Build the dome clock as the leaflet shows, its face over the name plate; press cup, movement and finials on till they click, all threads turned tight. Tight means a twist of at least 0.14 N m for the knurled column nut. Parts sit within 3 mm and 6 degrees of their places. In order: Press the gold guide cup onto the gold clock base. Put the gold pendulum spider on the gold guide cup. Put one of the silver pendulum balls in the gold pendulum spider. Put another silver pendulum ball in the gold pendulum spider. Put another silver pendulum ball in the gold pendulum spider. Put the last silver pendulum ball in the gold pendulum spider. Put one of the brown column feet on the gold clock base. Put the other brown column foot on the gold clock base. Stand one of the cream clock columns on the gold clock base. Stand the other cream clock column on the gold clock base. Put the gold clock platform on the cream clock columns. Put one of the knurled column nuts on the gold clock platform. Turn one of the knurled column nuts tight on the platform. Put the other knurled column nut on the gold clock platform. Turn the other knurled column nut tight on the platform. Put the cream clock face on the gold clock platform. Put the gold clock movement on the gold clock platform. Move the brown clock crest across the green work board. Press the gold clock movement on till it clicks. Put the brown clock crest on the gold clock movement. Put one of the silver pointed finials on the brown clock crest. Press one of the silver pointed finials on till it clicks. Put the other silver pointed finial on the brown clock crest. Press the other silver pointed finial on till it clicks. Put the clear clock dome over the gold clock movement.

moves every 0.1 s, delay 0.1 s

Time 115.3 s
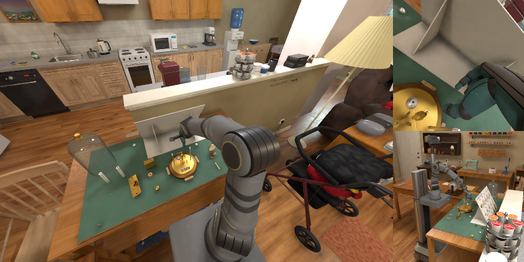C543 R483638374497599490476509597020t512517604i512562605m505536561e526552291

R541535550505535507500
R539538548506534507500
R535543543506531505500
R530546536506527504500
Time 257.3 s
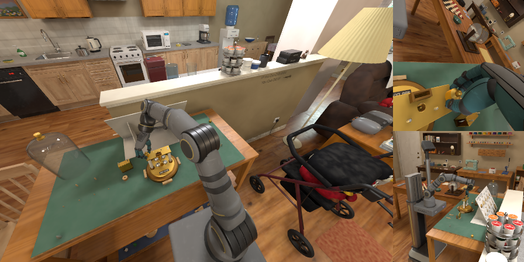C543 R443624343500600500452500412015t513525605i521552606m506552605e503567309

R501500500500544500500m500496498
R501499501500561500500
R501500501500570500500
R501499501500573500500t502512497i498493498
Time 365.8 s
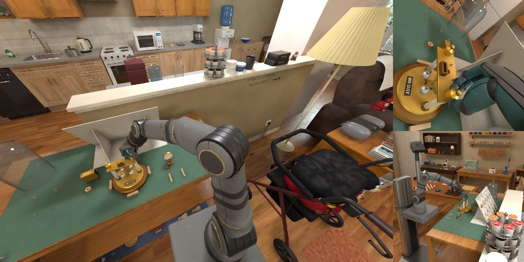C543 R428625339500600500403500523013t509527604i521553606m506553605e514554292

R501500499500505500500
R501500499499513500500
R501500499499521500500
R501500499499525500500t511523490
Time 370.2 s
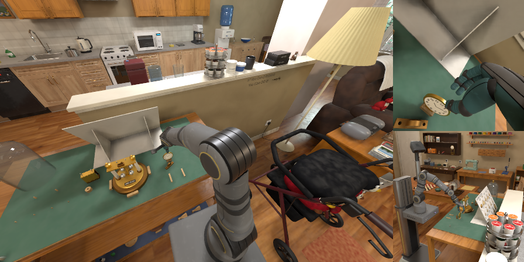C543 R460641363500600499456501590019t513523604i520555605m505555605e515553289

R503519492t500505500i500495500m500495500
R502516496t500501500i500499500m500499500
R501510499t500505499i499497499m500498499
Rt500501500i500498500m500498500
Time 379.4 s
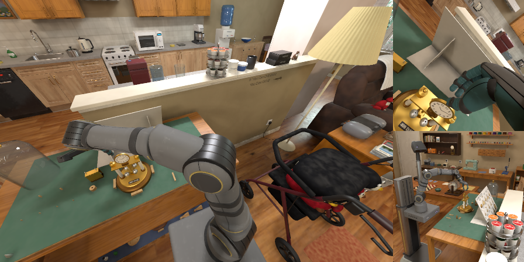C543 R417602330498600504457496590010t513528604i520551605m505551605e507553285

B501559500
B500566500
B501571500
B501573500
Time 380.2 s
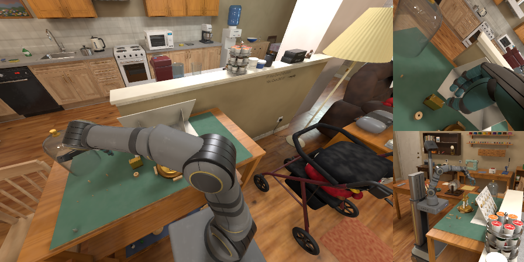C543 R418603330499600504457496590010t513528604i520551605m505551605e508553285

B501561500
B501554500
B500545500
B500536500
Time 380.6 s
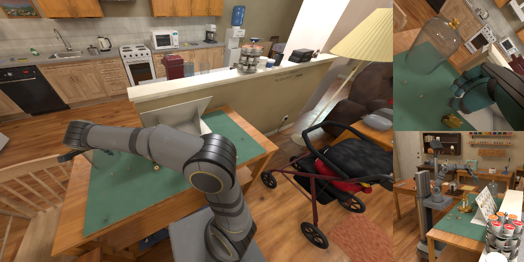C543 R418603331499600504457496590010t513528604i520551605m505551605e508553285

B500525500
B500513500
hold
hold
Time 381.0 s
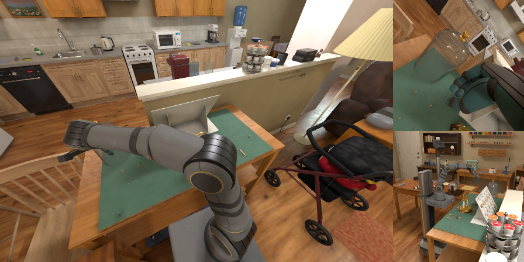C543 R418603331499600504457496590010t513528604i520551605m505551605e509553285

hold
hold
R506503506500496500500t500496500i500503500m500504500
R513507512500491500500t500491500i500509500m500509500
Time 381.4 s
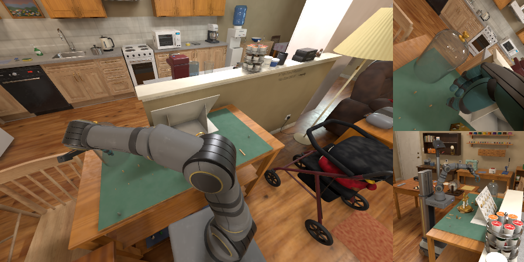C543 R418603330499600504457496590010t513528604i520551605m505551605e508553285

R524514522499481500500t500486500i500514500m500514500
R531520528499472500500t500483500i500517500m500517500
R535523532499464499500t500482500i499518500m500518500
R536523533499460500500t500484500i499515500m500515500
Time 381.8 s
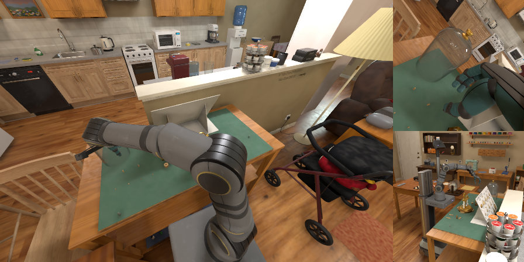C543 R423606335499600503444497582037t513515605i521564606m506564605e513552283

R534521533499458500500
R532520532500457500500
R531519531500456500500
R529519529500456500500m500501500
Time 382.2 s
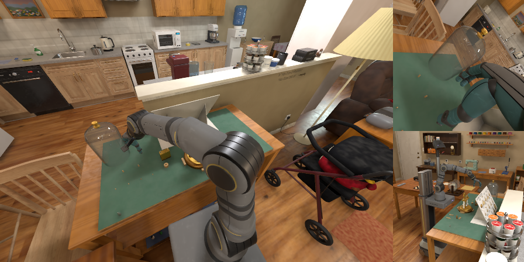C543 R433614345499600501414499551067t513500605i520579606m506579605e518551285

R529520529500456500500
R529521529500456500500
R530524529500456500500
R531528529500456500500
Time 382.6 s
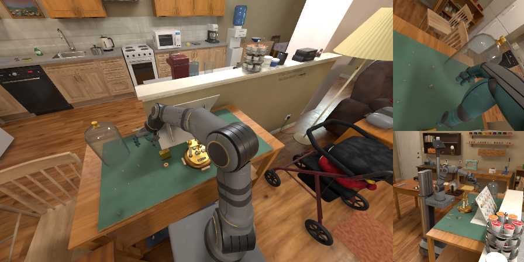C543 R442620354499600500400499507068t513499604i520579606m506580605e520555298

R531535529500458499500
R530540527500462499500
R523539521500472499500
R515533513500483500500
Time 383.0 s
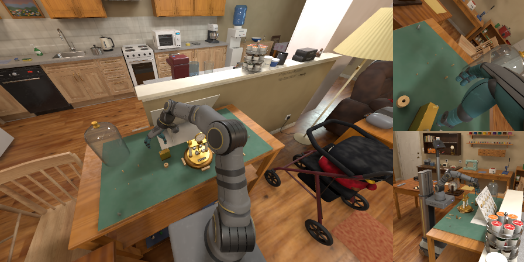C543 R452630362500600500408500462068t513499604i520579606m506580605e521565314

R508521506
R503511502
hold
hold
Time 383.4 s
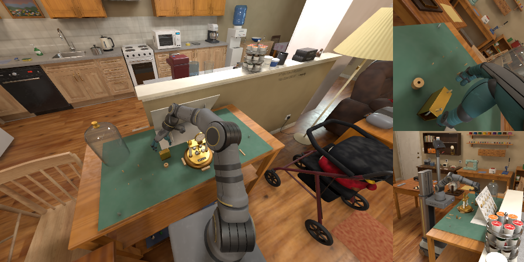C543 R455638366500600500414500449068t513499604i520579606m506580605e521572321

hold
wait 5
R501506499
R501513499
R501519499
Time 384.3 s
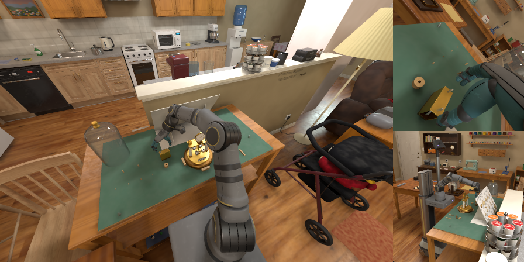C543 R455639365500600500414500449068t513499604i520579606m506580605e521572321

R501522500t500503500i500498500m500497500
R500519500t500502500i501500500m500499500
R500515500t500507501i500498500m500497500
R500509500t500504500i500497500m500496500
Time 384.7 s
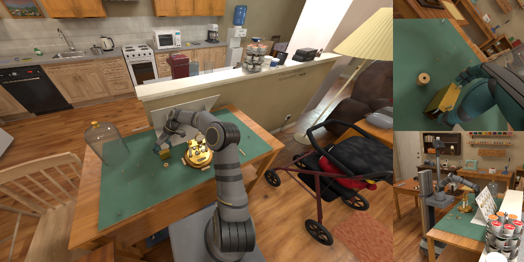C543 R455646365500600500414500449065t513501605i520578606m505578605e521573322

Rt500504500i500496500m500495500
Ri500496500m500495500
Rt500503500i500496500m500495500
Rt500504500i500496500m500495500
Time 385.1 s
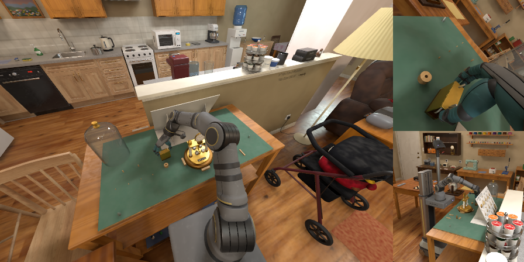C543 R455647365500600500414500449055t513506605i520573606m505572605e521574323

Rt500499500i500496500m500500499
Rt500499500i500501500m500499500
Rt500505500i500499500m500497500
Rt500511500i500496500m500494500
R501498501t501515499i500493500m500492499
R501490500
R501480500500501500500i499493500m500492499
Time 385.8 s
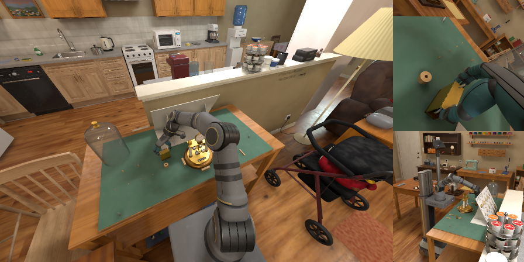C543 R455647365500600500414500449052t513507605i520571606m506571605e521574323

R503463500500509500500t500513499
R505452501500519500500
R508447501500531500500
R510450500500540500500
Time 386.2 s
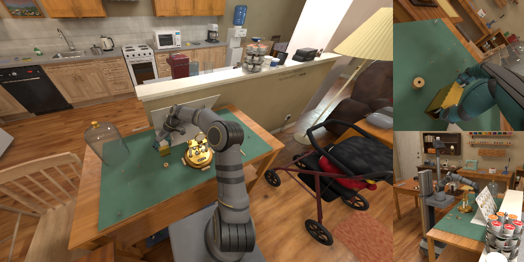C543 R456637365500600500409500458051t513507605i520571606m506571606e522570319

R512455500500545500500
R513461501500547500500
R514465501500548500500
R516468502500548500500
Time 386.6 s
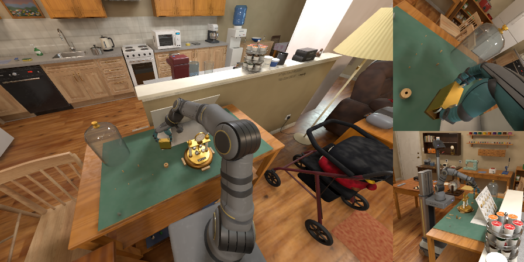C543 R460623366500600500400500504051t513507605i520571606m506571606e524558304

R517470502500548500500
R518472502500548500500
R520474501500548500500
R521475501500548500500
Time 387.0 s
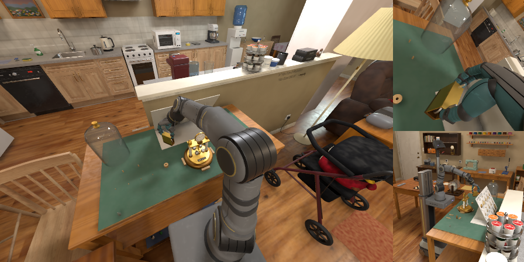C543 R465614366501600500415501553051t513507605i520571606m506571606e523552288

R522476502500548500500
R522478502500548501500
R523479503500548500500
R523480502501549500500
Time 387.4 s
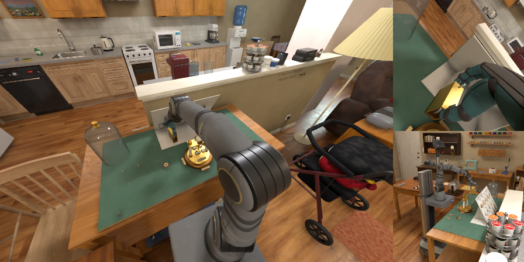C543 R471607367500600499453501588051t513507605i520571606m506571606e523550277

R525481503501549500500
R526483503501549500500
R529485504500549500500
R531487504500549499500
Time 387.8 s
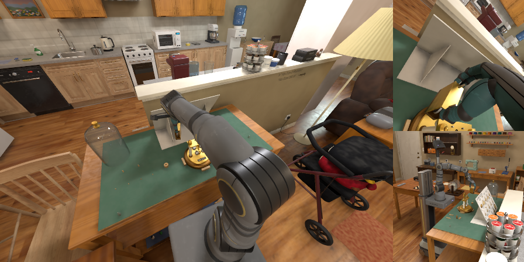C543 R479601367499600500503500600051t513507605i520571606m506571606e522549274

R533490504500549499500
R535493503500549499500
R537498503500549499500
R539504503499548499500
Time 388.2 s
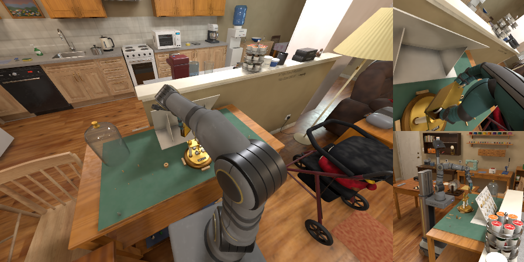C543 R489598368499600500552500585051t513507605i520571606m506571606e522550278

R538515504499547499500
R535525503499543499500
R525530502499531500500
R515528501
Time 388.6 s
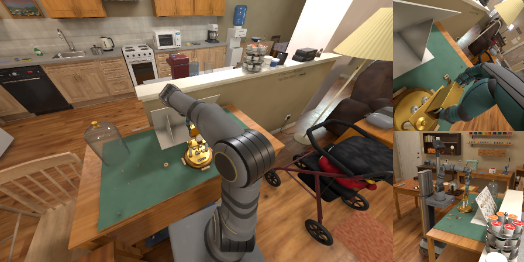C543 R500603369500600500586500550051t513507605i520571606m506571606e522551287

R506519500500507500500
hold
hold
hold
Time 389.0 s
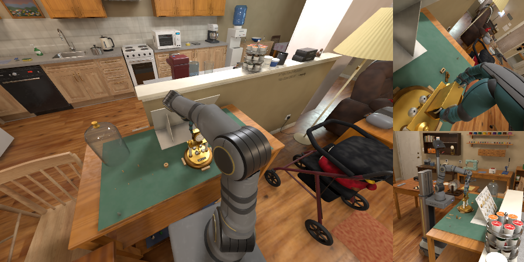C543 R503609369500600500591500541051t513507605i520571606m506571606e522552290

hold
R501500502
R501501503500500499500
R501502504
R500501503
hold
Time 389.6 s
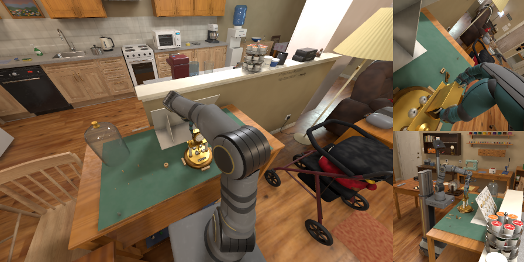C543 R503610369500600500591500541051t513507605i520571606m506571606e522552291

hold
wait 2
R500499500500500501500
R500500500
hold
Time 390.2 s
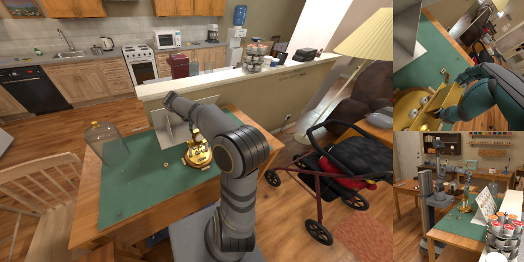C543 R502610370500600500591500541051t513507605i520571606m506571606e522552291

R501501500
R501502500
R501503500
R500503500
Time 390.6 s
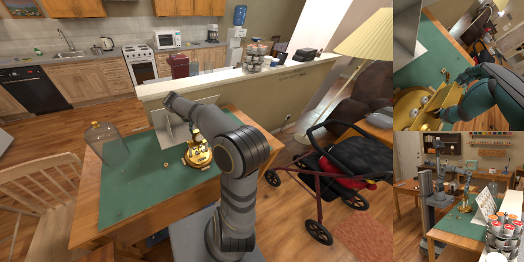C543 R503611370500600500591500541051t513507605i520571606m506571606e522552291

R500503500
R500504500e503501503
R500504501
hold
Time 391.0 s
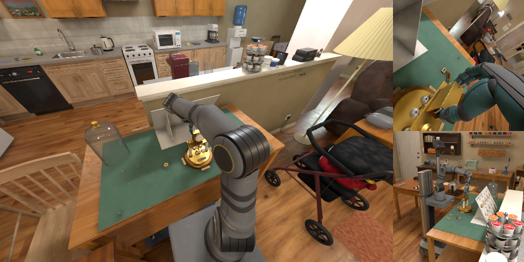C543 R503612370500600500591500541051t513507605i520571606m506571606e522552291

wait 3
R500501500t501522497i500490499m499488497
R500502500t502530494i500486498m499484496
R500504500
R500505500t502531493i499485498m499483496
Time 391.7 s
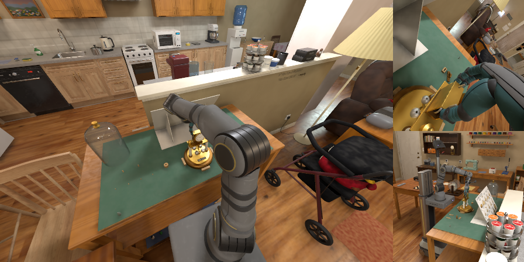C543 R502612370500600500591500541050t513508605i520571605m505571605e523553292

R500507500
R500509500
R500510501
R500510501
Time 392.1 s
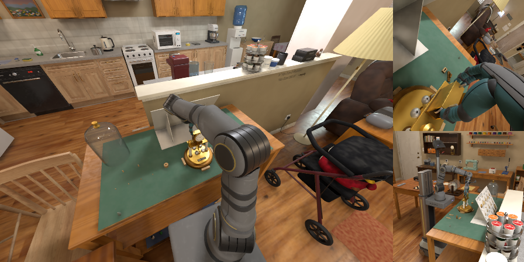C543 R502613370500600501591500541050t513508604i520570605m505570605e523553292

R500510501m500484497
hold
R500506500
R500503500
hold
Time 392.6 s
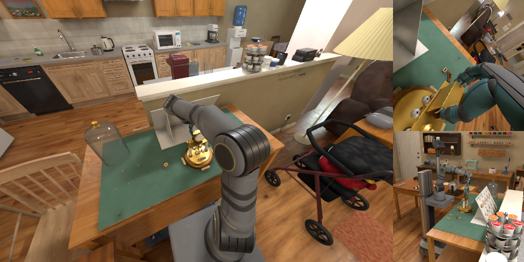C543 R502613370500600501591500541050t513508604i520570605m505570605e522553293

R500503500
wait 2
R500501500
Rt501524496i499489499m500488498
R500500500t500508500i500496500m500496500
R500500500500501500500t500499500i500501500m500501500
Rt500499500i500501500
R500499500500500500500t500498500i500502500m500501500
